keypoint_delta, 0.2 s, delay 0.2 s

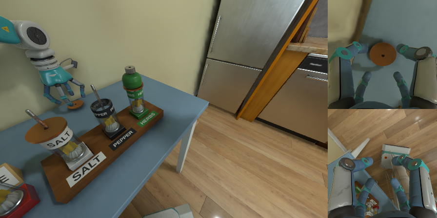R 355 3 221, 0 100 -1, -40 -1 -91, 49, tips 0 -31 123, 32 0 123, 0 32 123, -32 0 123. L -378 265 360, 0 100 0, 86 0 51, 69, tips 0 41 123, 41 0 123, 0 -41 123, -41 0 123. Base. Head -13 42. Camera 1127, 0 67 74, 100 0 0

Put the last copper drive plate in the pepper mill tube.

R500500500502500504498500496t500500500i500500500m500500500r500500500 L501530500504499502496499498t500500500i500500500m500499500r500500500 B500500500 E500499
